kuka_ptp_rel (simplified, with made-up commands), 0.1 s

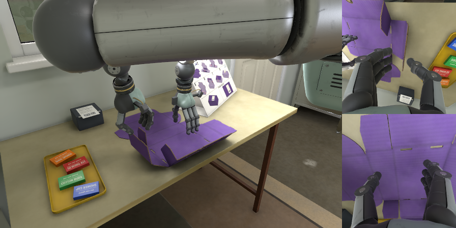R joints 90 8 -121 76 -59 7 -8, 564 -42 60, 1 2 -100, -98 20 -1, 96, tips 0 -52 150, 23 62 150, 0 62 150, -23 61 149. L joints 87 47 -95 96 -72 4 36, 554 214 162, 3 -23 -97, 22 95 -22, 33, tips 0 27 145, 23 -23 146, 0 -24 146, -23 -24 147. Torso joints 765. Base. Camera 35 621 544, 59 -66 -46, -75 -66 -2

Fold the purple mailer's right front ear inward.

R: PTP_REL {A1 1.12, A2 2.61, A3 0.48, A4 4.09, A5 -0.06, A6 -1.06, A7 0.87}
R: GRIP(110.2)
R: SET_thumb({thumb_x 0.0, thumb_y 3.8, thumb_z -0.2})
R: SET_index({index_x 0.0, index_y -3.5, index_z 0.0})
R: SET_middle({middle_x 0.0, middle_y -3.5, middle_z 0.0})
R: SET_ring({ring_x 0.0, ring_y -3.4, ring_z 0.0})
L: PTP_REL {A1 1.25, A2 -0.56, A3 -1.28, A4 0.52, A5 0.32, A6 0.28, A7 1.19}
L: GRIP(39.3)
L: SET_thumb({thumb_x 0.0, thumb_y 1.2, thumb_z 0.2})
L: SET_index({index_x 0.0, index_y -1.6, index_z 0.0})
L: SET_middle({middle_x 0.0, middle_y -1.3, middle_z 0.0})
L: SET_ring({ring_x 0.0, ring_y -1.1, ring_z 0.0})
SET_torso({t1 -1.0})
